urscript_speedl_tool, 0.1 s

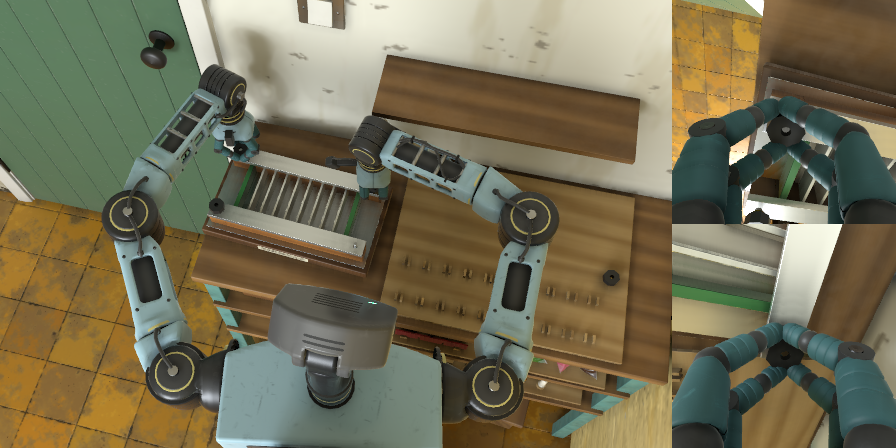R 43 1322 715, 4 99 14, 4 -15 99, 0, tips 19 -7 129, 19 6 129, -19 9 129, -19 -5 128. L -240 1323 802, 0 100 0, 100 0 -6, 0, tips 21 3 128, 19 -10 130, -19 -4 128, -19 9 129. Base. Camera 1409, -3 90 43, 100 3 0

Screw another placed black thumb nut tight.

speedl(in_tool([-0.005, 0.000, -0.005, -0.01, -0.04, 1.44]), a=5) # right
rq_move(255) # right
set_thumb([0.000, 0.000, 0.000]) # right
set_index([0.000, 0.013, 0.013]) # right
set_middle([0.000, 0.017, 0.022]) # right
set_ring([0.000, -0.016, 0.010]) # right
speedl(in_tool([0.000, 0.000, 0.000, 0.00, -0.01, 1.43]), a=5) # left
rq_move(254) # left
set_thumb([0.000, 0.000, 0.000]) # left
set_index([0.000, -0.014, 0.009]) # left
set_middle([0.000, -0.013, 0.007]) # left
set_ring([0.000, 0.013, 0.012]) # left
set_base([0.000, 0.000, 0.00])
